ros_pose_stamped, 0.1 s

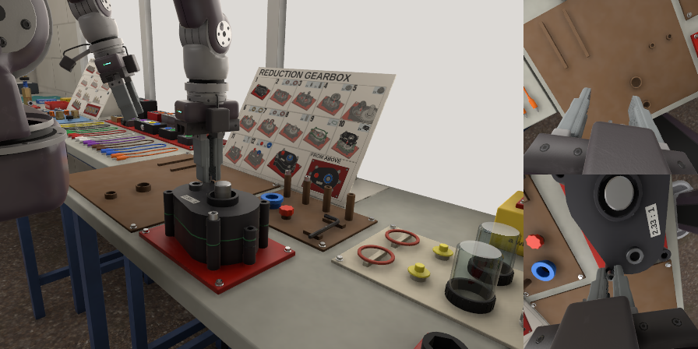R 364 -110 978, 0 -1 -100, -99 15 0, 12. L 374 192 1047, 25 -17 -95, -59 -80 -1, 57. Base. Camera 13 -607 1168, 66 69 -30, 73 -69 3
right_pose: {position: {x: 0.3639, y: -0.1097, z: 0.9784}, orientation: {x: 0.653, y: -0.758, z: 0.003, w: 0.003}}
right_gripper: {position: 0.0118}
left_pose: {position: {x: 0.3740, y: 0.1925, z: 1.0470}, orientation: {x: 0.939, y: -0.309, z: 0.145, w: 0.045}}
left_gripper: {position: 0.0567}
base: {forward: 0.0000, left: 0.0000, turn_left: 0.000}

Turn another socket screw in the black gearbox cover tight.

right_pose: {position: {x: 0.3657, y: -0.1101, z: 0.9778}, orientation: {x: 0.441, y: -0.897, z: 0.004, w: 0.000}}
right_gripper: {position: 0.0000}
left_pose: {position: {x: 0.3739, y: 0.1922, z: 1.0471}, orientation: {x: 0.939, y: -0.309, z: 0.145, w: 0.044}}
base: {forward: 0.0001, left: 0.0000, turn_left: 0.000}
